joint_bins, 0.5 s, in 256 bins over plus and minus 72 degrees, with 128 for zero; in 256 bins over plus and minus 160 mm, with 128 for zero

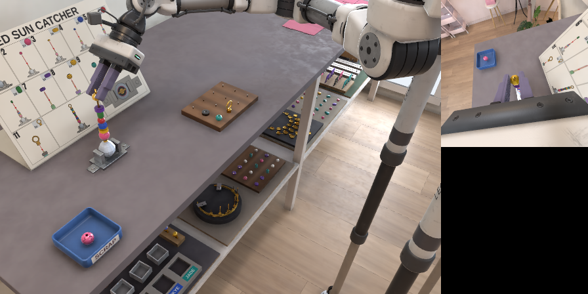R joints 65 83 -87 96 -67 55 -41, 823 -5 190, 33 67 -67, 89 -45 -1, 18. Torso joints 663. Camera 448 711 696, 10 -75 -65, -99 -16 3

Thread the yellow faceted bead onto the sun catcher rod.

128 126 126 127 127 127 126 78 128
